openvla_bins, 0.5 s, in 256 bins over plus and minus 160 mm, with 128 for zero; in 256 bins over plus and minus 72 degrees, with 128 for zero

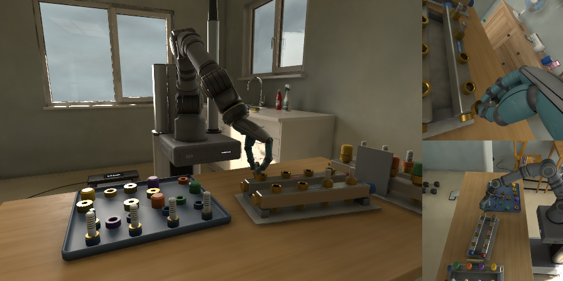R 108 60 581, 0 98 21, 82 13 -56, 4, tips 13 29 105, 20 46 105, 6 46 106. Base. Camera 307, 0 -98 -21

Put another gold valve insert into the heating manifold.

197 132 139 128 129 128 0 129 129 128 128 128 128 128 128 128 128 128 128
